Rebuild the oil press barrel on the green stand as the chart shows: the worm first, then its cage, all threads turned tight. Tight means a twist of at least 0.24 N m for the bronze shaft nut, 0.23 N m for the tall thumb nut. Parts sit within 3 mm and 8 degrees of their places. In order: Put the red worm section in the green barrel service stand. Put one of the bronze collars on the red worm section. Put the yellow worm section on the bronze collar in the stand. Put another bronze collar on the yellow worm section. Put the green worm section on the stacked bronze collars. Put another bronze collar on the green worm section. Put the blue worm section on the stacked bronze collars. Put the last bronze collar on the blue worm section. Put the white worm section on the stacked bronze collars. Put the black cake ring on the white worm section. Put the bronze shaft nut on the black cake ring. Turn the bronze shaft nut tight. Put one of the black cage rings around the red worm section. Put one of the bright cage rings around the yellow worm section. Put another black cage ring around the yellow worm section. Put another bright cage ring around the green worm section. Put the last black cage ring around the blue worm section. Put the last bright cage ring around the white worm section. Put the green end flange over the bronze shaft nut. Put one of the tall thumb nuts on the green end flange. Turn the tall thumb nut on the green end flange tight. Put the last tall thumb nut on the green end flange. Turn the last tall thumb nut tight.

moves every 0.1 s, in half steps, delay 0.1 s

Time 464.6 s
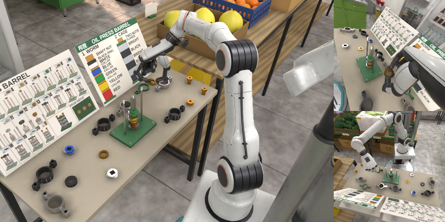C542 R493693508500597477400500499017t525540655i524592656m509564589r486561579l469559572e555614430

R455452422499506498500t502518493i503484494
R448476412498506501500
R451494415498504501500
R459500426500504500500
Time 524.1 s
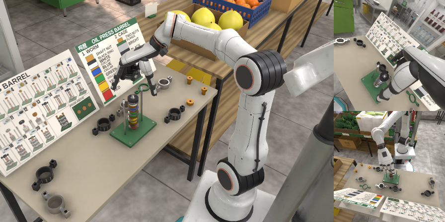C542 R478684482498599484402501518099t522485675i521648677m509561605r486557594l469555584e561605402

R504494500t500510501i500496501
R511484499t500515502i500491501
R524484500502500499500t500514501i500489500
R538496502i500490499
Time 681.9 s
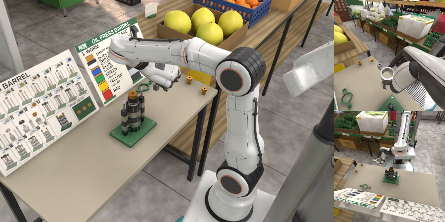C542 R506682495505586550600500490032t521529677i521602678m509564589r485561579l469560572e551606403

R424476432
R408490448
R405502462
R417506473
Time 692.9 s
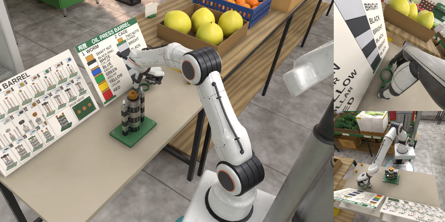C542 R485737556483598512560500580083t522495676i522637680m509562599r486557588l470557580e532628442

Rm500500496r500501496l500501497
R500506496m500500496r500501496l500501497
R500498496i500484503m500500496r500501496l500501497
R500490496m500501496l500501497
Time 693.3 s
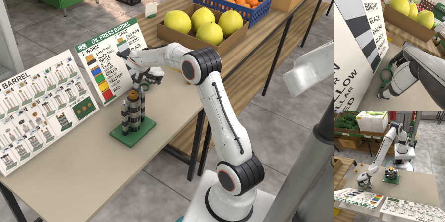C542 R485737556483598512560500580083t522495676i521637680m509561594r486558583l469558575e532628442

R500476496t500526502r499502498l500501497
R502462495
R500448487t501525502m500502498r499502498
R500440476
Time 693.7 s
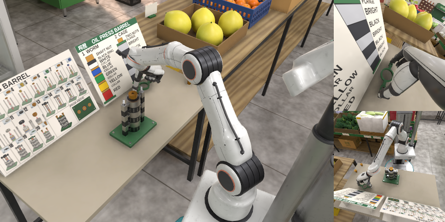C542 R485732555483598512560500580083t521496677i521638679m509563590r486560580l469559572e533626439

R498436461
R495436447
R495438436
R496440434
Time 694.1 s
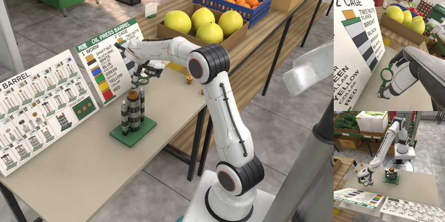C542 R484719546483598513560500580084t521496677i521638679m509564589r485560579l469559572e538618429

R496442434
R496444434
R495442432
R496442434
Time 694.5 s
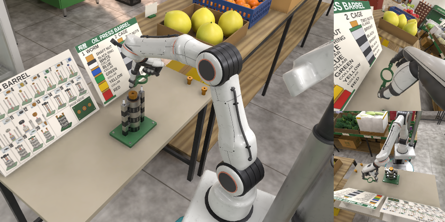C542 R483707532483598513560499580084t521496677i521638679m509564589r485560579l469559572e543612418

R495442432
R497442433
R497442431
R494444430
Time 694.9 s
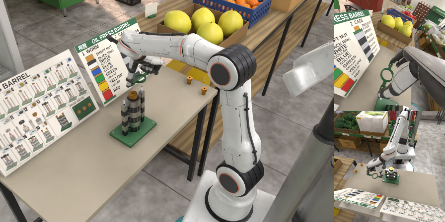C542 R481694518483598513560499580084t521496677i521638679m509564589r485560579l469559572e549608408

R494450430
R494456426
R494464421
R494474417
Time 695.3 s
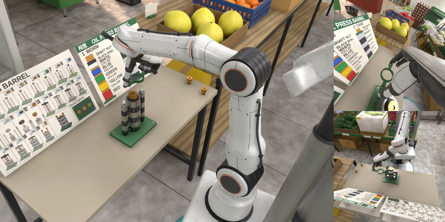C542 R480684503483598513560499580084t521496677i521638679m509564589r485560579l469559572e556605400

R493484419
R493494424
R495502438
R497504455
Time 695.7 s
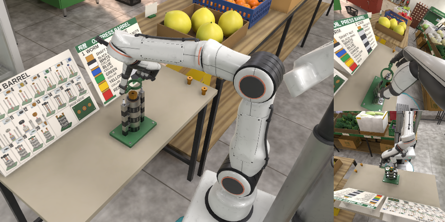C542 R478681488483598513560499580084t521496677i521638679m509564589r485560579l469559572e560605396

R497502475
R499500487
hold
R502498499
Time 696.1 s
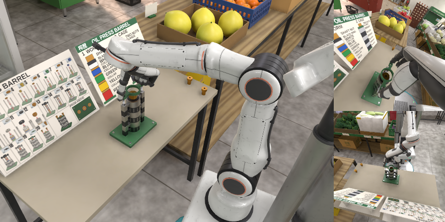C542 R477682481484598513560500580084t521496677i521638679m509564589r485560579l469559572e562604394

hold
hold
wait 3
R501500502
hold
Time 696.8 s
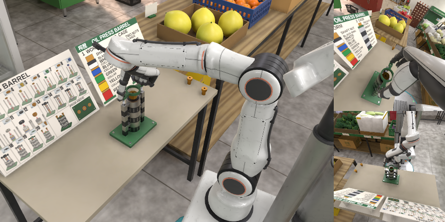C542 R477682481483598512560500580084t521496677i521638679m509564589r485560579l469559572e562604394

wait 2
Rt502525502
R500500500
R499504498
R501508497
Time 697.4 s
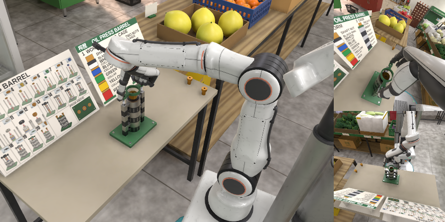C542 R477683481483598512559500580084t522496677i521638679m509564589r485560579l469559572e562604395

R502512499
R503514501
R503516501
R502514499
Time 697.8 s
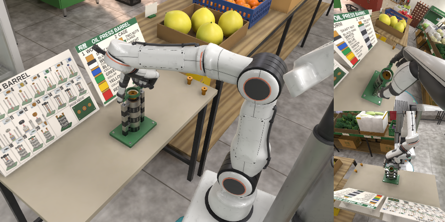C542 R477686481484598512560500580084t522496677i521638679m509564589r485560579l469559572e561604395

R502508499
hold
hold
hold
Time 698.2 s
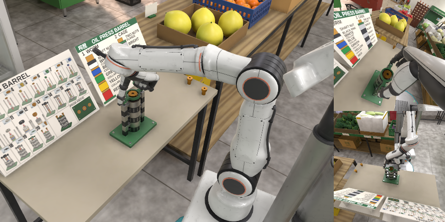C542 R477688481484598512560500580084t522496677i521638679m509564589r485560579l469559572e561604395

R502504499500498500500
R502512499
R502514499
R502512499
R502508499
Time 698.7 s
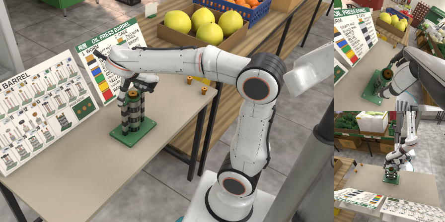C542 R477690481484598512559500581084t522496677i521638679m509564589r485560579l469559572e561604395

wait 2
Rt500512501i500491502
Rt499500500i500501500
Rt500499500
Rt500499500i500501499
Rt500499500i500502499
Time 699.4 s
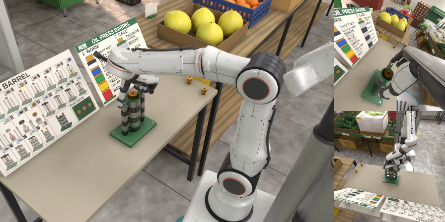C542 R477691481484598512559500581087t522494676i521640679m509564589r485560579l469559572e561604395

Rt500499500
hold
Ri500503499
hold
Ri500504499r501500500l499500500
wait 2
Rt500497501m500499504r500499502l501498503
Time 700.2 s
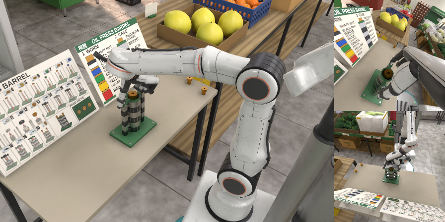C542 R477691481484598512559500581090t522493676i521643678m509564589r486560579l468559572e561604395

Rm500499508r500496505l501499504
Ri500499500m500499508r499498508l502498508
Rt499499500m500500509l501499505
R500490500i500501500m500499508r500500503
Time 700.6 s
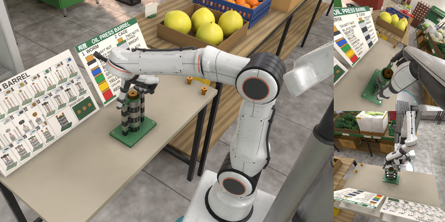C542 R477691481484598512559500581092t522490677i521642678m509563597r486557586l469557578e561604395

R500476500m500499506r500500503l500500502
R502464499m500499503r500501504l501500502
R502458499r500500503l501500502
R502458499m500500501r500500503l501500502
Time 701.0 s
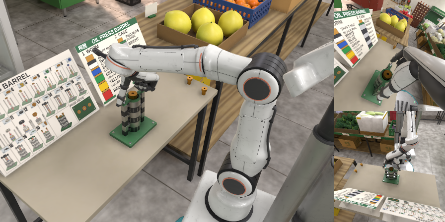C542 R477686481483598512559500581093t521489677i521644678m509562605r486558591l469557581e562604394

R502464499l500500502
R501476502r500499502l500499502
R501490502
Rl501499501
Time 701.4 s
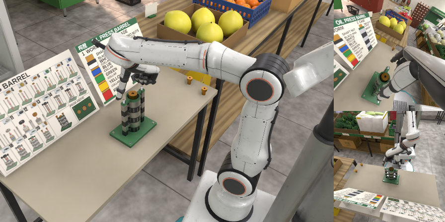C542 R477679481483598512559500581093t521489677i521644678m509562605r486557594l469556584e562604394

hold
hold
R517506512500490500500t500505500i500493500
R535512528499478498500t500510500i500488500
R549518539499470498500t500511500i500489500
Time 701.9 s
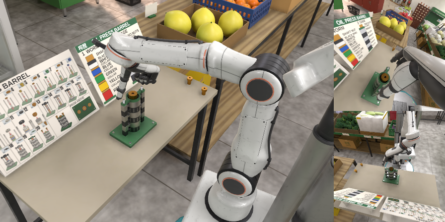C542 R479680483483598511555500584086t521493677i521638678m509562605r486557594l470555585e565604393

R553520544499468498500t500510500i500489500
R556522545498466496500t500511500i500488500
R556520545500464496500t500511500i500489500
R557520546501464497500t500510500i500488500
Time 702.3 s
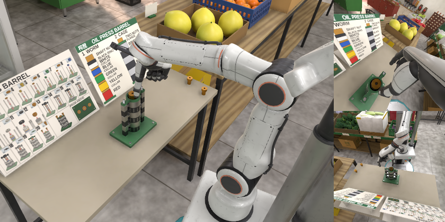C542 R490685491484599504532501595063t521507677i521622678m509562605r486557594l470555585e572604387

R557522546501466497500t500509500i500488500
R556522545503466497500t500509500i500488500
R556524545503466497500t500509500i500488500
R556522545503466497500t500510500i500495500
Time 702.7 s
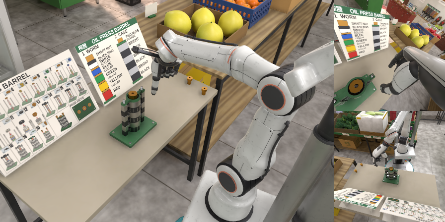C542 R502690501486599500505501600044t521519677i521607678m509562605r486557594l470555585e572605384

R553520544503466497500t500510500i500494500
R551520543504468498500t500505500i500499500
R550520541504470498500t501504499i501491499m500500499r500501499l500500499
R550518541504470498500t500502500i500498500m499500500r500501500l501500500
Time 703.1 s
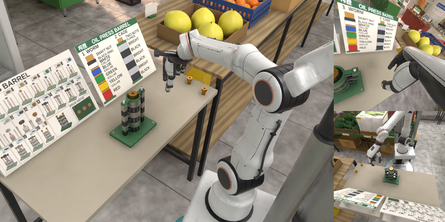C542 R513695510489599497480501598031t521529677i522601678m509562605r486557594l470555585e568604388

R549518539503472497500t500504499i500496499l501500500
R549520539503470497500t499500500i499502500m500500501l500500501
R550520541502468499500t500502500i500499500
R552520544504468498500t500507499i500494499m500500497r500500497l500501498
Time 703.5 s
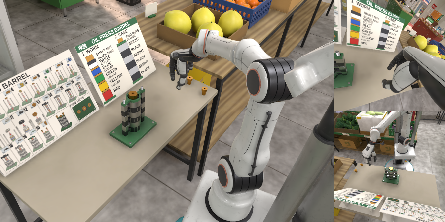C542 R524699518492600496458500591026t521532676i522597678m509562605r486558594l470555585e566604398

R552522544504466498500t500501500i500501500m500500499r500499500l500500499
R553522544503466497500t500499500m500500501l500500501
R555522543503466497500i499505501
R555522543504464498500
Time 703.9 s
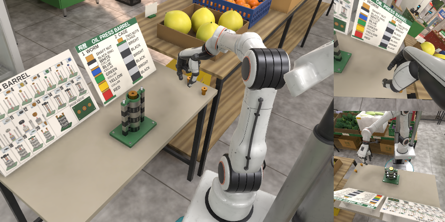C542 R534704526495600496439500579024t521534676i522597678m509562604r486557593l470556584e566606408

R553524544504464498500l501500500
R553524544504466498500
R554524541503466497500
R555522543503466497500
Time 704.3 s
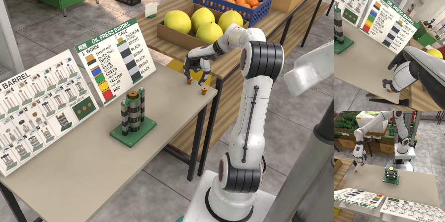C542 R548709537498600497418500558026t521533676i521599678m509562605r486557594l470556585e571612429

R552524542504466498500
R552528540504466498500
R542538533504468498500
R528544522504474498500
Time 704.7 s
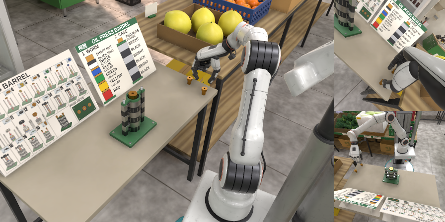C542 R560715546500600499406500534026t521533676i521599678m509562605r486557594l470556585e576622444

R516544510502486499500
R505532502
R500518500
R499506498
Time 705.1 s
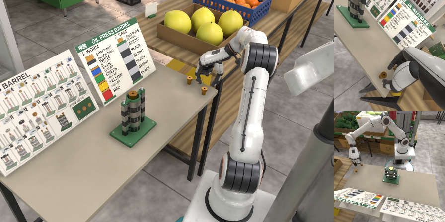C542 R563723548500600500403500525026t521533676i521599678m509562605r486557594l470556585e577626449

R499500498
hold
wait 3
R498498496
hold
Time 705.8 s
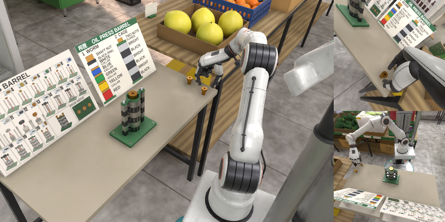C542 R563724548500600500403500526026t521533676i521599678m509562605r486557594l470556585e577626449

hold
hold
R493514499
R488530499
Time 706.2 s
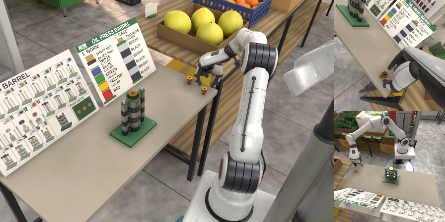C542 R562725548500600500403500526026t521533676i521599678m509562605r486557594l470556585e577626449

R493534499
R497526499
R501514497
R499504498
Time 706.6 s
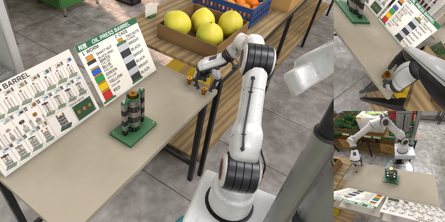C542 R561732548500600500403500526026t521533676i521599678m509562605r486557594l470556585e577627451

R499498498
hold
Rt500502501i500497500
Rt500504501i500494500
Rt500505500
